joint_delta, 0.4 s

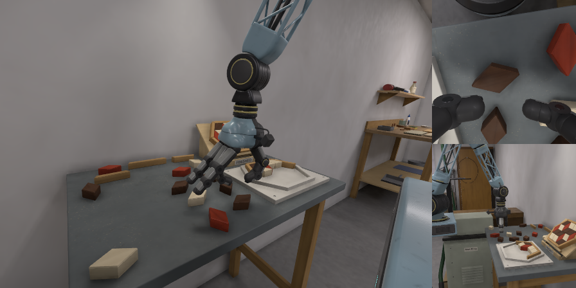R joints 32 20 27 138 -20 26 -58, 481 -56 70, 0 0 -100, 34 94 0, 40, tips 0 -33 158, 30 124 157, 0 30 160, -30 123 159. Torso joints 505. Base. Camera 183 343 295, 68 -69 -24, -70 -71 7

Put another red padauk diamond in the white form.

R370490473535502464754501t500500500i500500500m500500500r500502498 T501 B500500500
